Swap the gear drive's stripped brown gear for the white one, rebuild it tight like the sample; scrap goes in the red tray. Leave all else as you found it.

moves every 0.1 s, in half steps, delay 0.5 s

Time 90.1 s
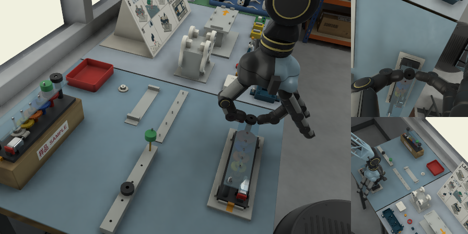C541 R549608375500600500600500491023t500476658i530624657m500522660r470620661e613444351

R500500502500436500500t500507498i500492506m500490496r500494504e503498528
R500498502500410500500i500492506r500496503
R498498502500404500500i500492505r500497502
R498498502502404500500i500492505m500489496r500495503
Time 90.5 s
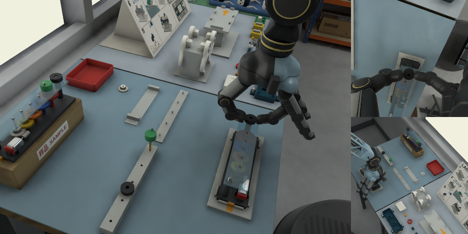C541 R550608375500600500599500490021t500475657i530622659m500519659r470619662e613444351

R498500502502404500500i500492505m500489495r500497502
R500500500500404500500i500492505r500497502
R498500500500404500500i500492505r500496502
R498500502500404500500i500493503r500498501
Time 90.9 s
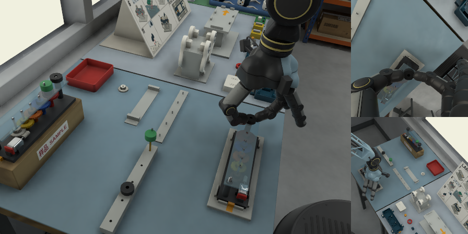C541 R550608375500600500593500538019t500477657i530612667m500519659r470611668e614444355

R498500500500404500500i500496502r500498501
R498500500500404498500i500497501r500497502e504502536
R498500500500404498500i500497501
R498500500500404500500
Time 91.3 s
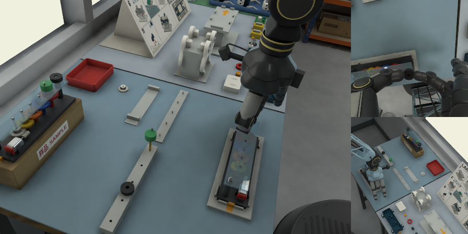C541 R549608375500600500546500589019t500477657i530602673m500518660r470607671e615444361

R500500500500404500500r500500499
R500500500500404500500
R498500500500402500500r500500499
R500500498500404500500t500505498m500491496r500498501
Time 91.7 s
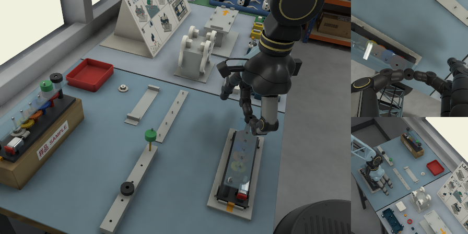C541 R549608375500600500476500597019t500477657i530597676m500518660r470603673e615444367

R500500500500436500500t500502499m500497498r500499501
R500500500500474500500t500499500m500500501
R500500500500494500500m500501500r500501500
R500500500500504500500t500499500
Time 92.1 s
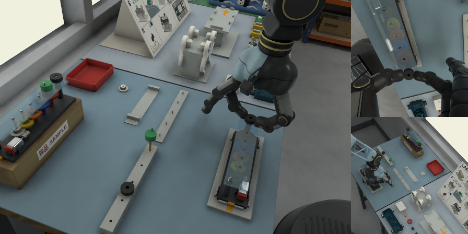C541 R549608375500600500418500557019t500477657i530594676m500518660r470601673e616444373

R500502500500538500500t500499500m500501499
R500502500500576500500t500497500m500502500
R500500500500594500500t500494501i500509496m500507500r500506496
R500500502500598500500t500493501i500517491m500508500r500513492
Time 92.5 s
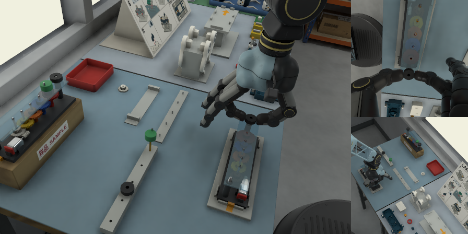C541 R549608375500600500402500522021t500475657i530594676m500519660r470601674e617444377

R500500502498600500500t500496500i500517491m500505500r500514491
R500500500500600500500t500499500i500516489r500513491e496498478
R502500500500598500500t500502500i500515489r500510491
R502500500500598500500i500511491r500508493
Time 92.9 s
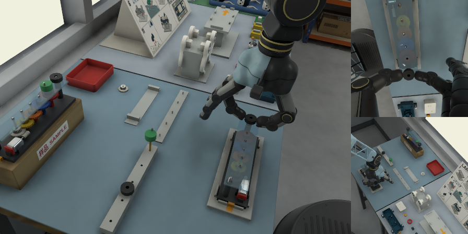C541 R549608375500600500416500555025t500473657i530594676m500521660r470602674e616444374

R502500500500598500500i500507494r500505496
R502500500500598500500i500502498r500505496
R502500500500598500500i500505496r500505496
R502500500500598500500
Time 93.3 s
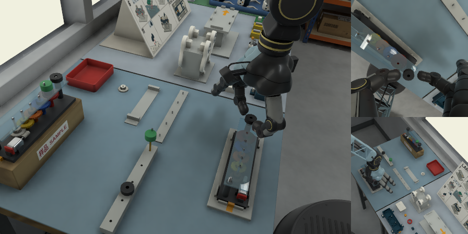C541 R549608375500600500475500597035t500469658i530614665m500527660r470617664e615444369

R500500498500598500500i500503497
R500502498500598500500
R500502498500598500500t500502500m500498500
R502500500500598500500t500506500m500494500
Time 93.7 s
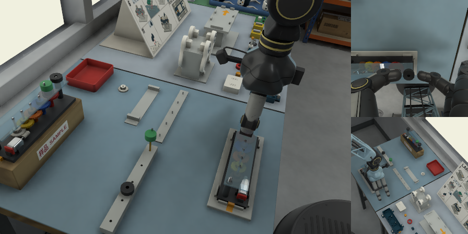C541 R549608375500600500546500589034t500471658i530621661m500527660r470622659e615444363

R500500500500588500500t500509500m500491500
R500500500500554500500t500504500m500495500
Rt500497500m500495500
Rt500498499i500499501m500497498r500499501
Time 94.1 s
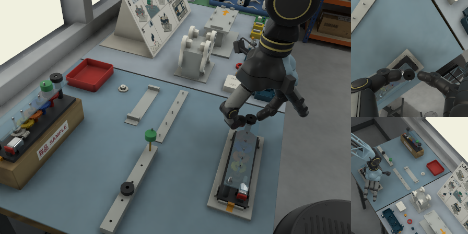C541 R549608375500600499594500535034t500471658i530624657m500527660r470625657e613444356

Rt500502497i500493505m500493496r500495504
Rt500506496i500493506m500490494r500493506
Rt500506497i500492506r500493506
R500500500500490500500t500507498i500492506m500490496r500492506
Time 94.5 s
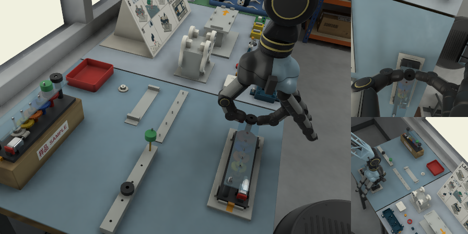C541 R549608375500600499599500484022t500476658i530624657m500521660r470625657e613445350

R500500500502456500500i500492506r500492506
R500498500502420500500i500492505r500492506
R500498502500402500500i500492505m500489496r500492505e506496538
R498500502500398500500i500492505r500492505
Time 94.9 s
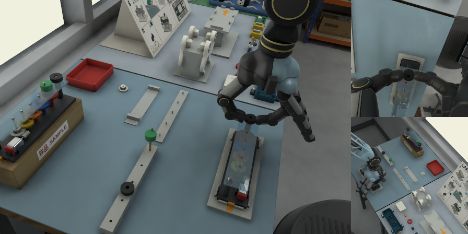C541 R550608375500600500599500484020t500475657i530619662m500518658r470620661e612445350

R498500502500400500500i500492505
R498498500500400500500i500492504r500493504
R498500500500400500500i500493504
R498500500500400500500
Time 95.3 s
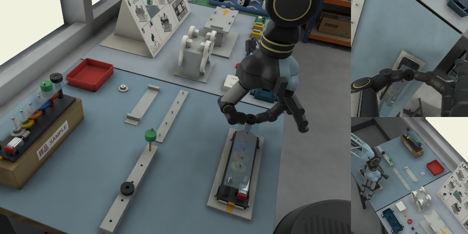C541 R550608375500600500597500524019t500476657i530609669m500519659r470611668e613444353

R498500500500402500500i500496502r500497501
R498500500500402500500
R498500500500400500500e506502538
R500500500500400500500m500489495r500497501
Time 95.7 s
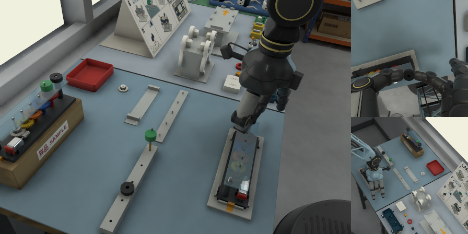C541 R549608375500600500555500584019t500476657i530599674m500519660r470602673e614444360

R500500500500400500500
R500500498500400500500
R498500500500400498500
R500500500500402498500
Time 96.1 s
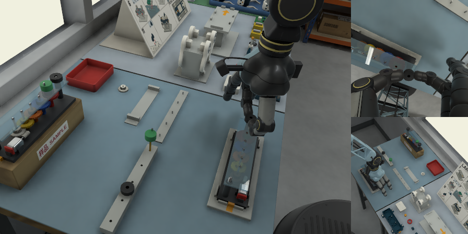C541 R549608375500600500484500599019t500476657i530595677m500519660r470598675e615444366

R500500498500402500500
R500500498500400500500
R500500500500400500500
R500500500500416500500e504506538
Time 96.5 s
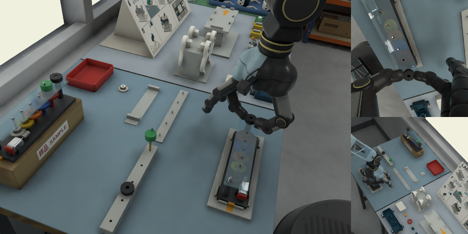C541 R549608375500600500421500562019t500476657i530594677m500518660r470596676e616444373

R500500500500454500500
hold
hold
R500500500
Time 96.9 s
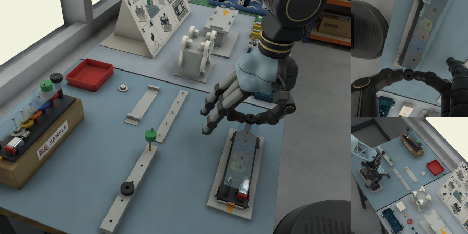C541 R549608374500600500400500493019t500476657i530594677m500518660r470596676e617445379

R500498500
R500494500e500494500
R500488500e498488500
R500490500
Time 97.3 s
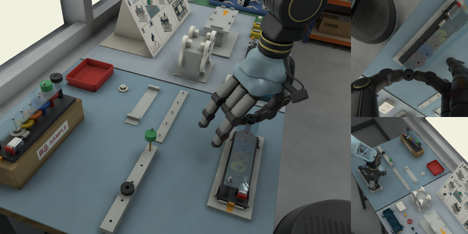C541 R549608374500600500407500463019t500476657i530594677m500518660r470596676e617446384

hold
hold
hold
R494488497500502500500
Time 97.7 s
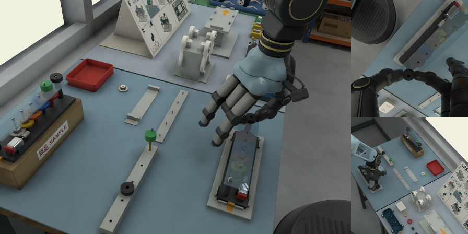C541 R549607375500600500407500464019t500476657i530594677m500518660r470596676e617445384

R483480494500504500500t500504499m500492496r500499501
R462482482500510500500t500503499m500493497
R441490470498516500500m500495497
R419496460498522500500t500502499m500496498
R413498457500526502500i500503499r500502499
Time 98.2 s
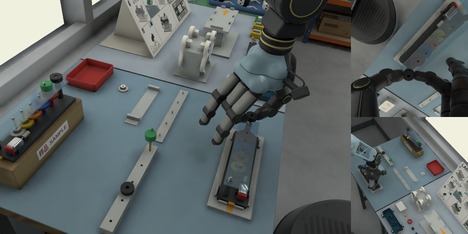C541 R549606374500600500407500464019t500476657i530594677m500518660r470596676e617444384

R409500455500530504500i500505497m500496498r500505497
R409500455500532504500i500507497r500507496
R409500457498534502500i500507496m500497498r500507496
R409500455498534504500t500501500i500506497r500507497
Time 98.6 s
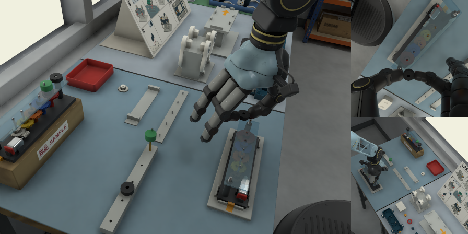C541 R541603371499600500404499471020t500476658i530594677m500519660r470595677e615445382

R411502455500534504500i500505497r500506497
R411508455502532504500i500504497m500497499
R413518459500528504500i500504498r500503498
R420528462500524504500i500503498
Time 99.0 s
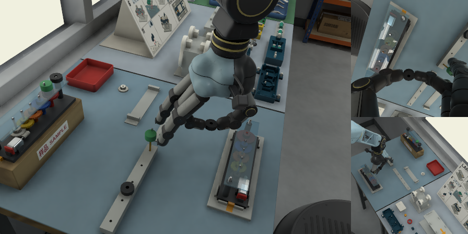C541 R522603361499600500400499492020t500476658i530599674m500519660r470599674e602450378

R441538472500520504500r500502498
R462548480500514502500i500501499r500502499
R481548490
R494542499500502502500
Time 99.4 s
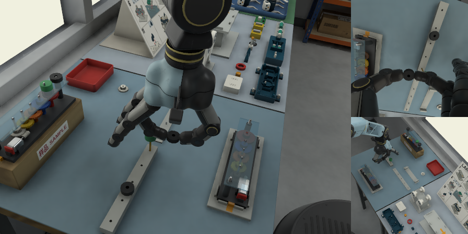C541 R503604352498600501402498517021t500475658i530606671m500519659r470606671e590458371

R500524500
hold
hold
hold
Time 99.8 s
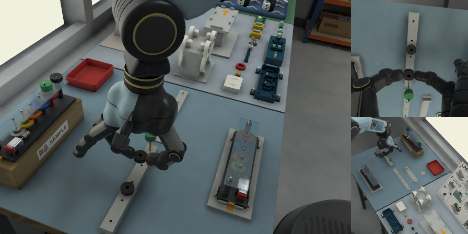C541 R490612345497600501405497532021t500475658i530608669m500519660r470609669e578467366

R502510500e495506507
R502520500i500501500m500498499r500500499
R500518500t500501500m500499500r500500499
Rt500499500i500499500m500501500r500501500
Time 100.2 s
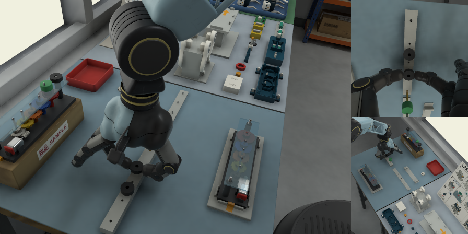C541 R489617345496600501406496533021t500475658i530609668m500519660r470610669e575470365

Rr500501500
Rt500498500m500501500
Rt500498500m500501500
Rt500496500i500501500m500503500
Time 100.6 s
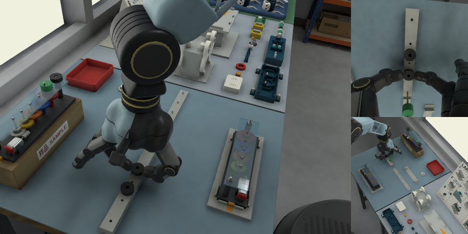C541 R489619345496600501406496532021t500475658i530610668m500519660r470609669e574471365

Rt500496500i500506497m500506500r500505497
Rt500498500i500509494r500510493
Ri500511492r500511492
Ri500509493r500506495
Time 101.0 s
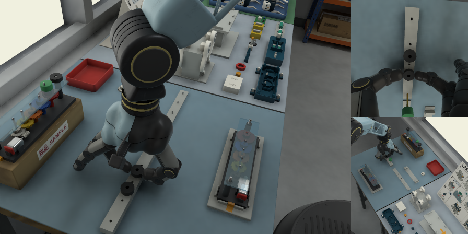C541 R489620345496600501406496533024t500474658i530608669m500521660r470610669e574472365

Ri500507494r500506495
hold
Rr500503497
hold
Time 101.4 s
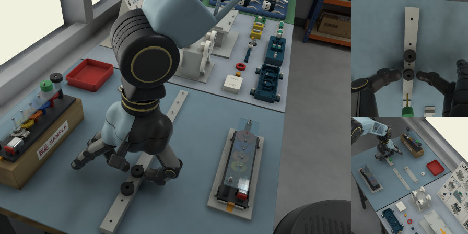C541 R489620345496600501406496533032t500471658i530614666m500526660r470615665e574472365

Ri500501499r500501499
hold
hold
R500474502t500497500m500504500
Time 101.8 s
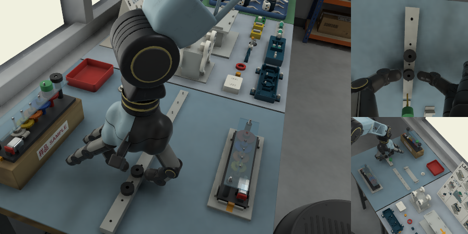C541 R489620345496600501406496533033t500471658i530623658m500527660r470623659e574472365

R504450502t500495500m500506500
R518434502t500495500m500505500
R537436506
R566446511
R590458517
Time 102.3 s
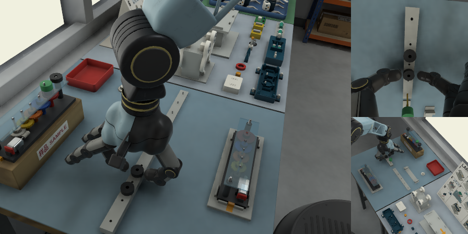C541 R489620345496600501406496533033t500471658i530624657m500527660r470625657e574472365

R604474517498500498500
R608486517498500496500
R609494519
R609498519500500496500
